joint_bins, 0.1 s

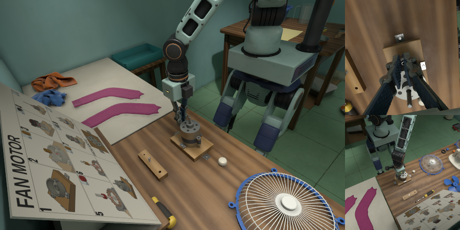R joints -33 45 -48 122 56 38 37, 432 -52 854, 1 -1 -100, -100 3 -1, 8. Torso joints 380. Base. Camera 789 385 1338, -46 -63 -63, -76 65 -10

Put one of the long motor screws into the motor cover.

128 128 128 128 127 128 128 42 128 128 128 128
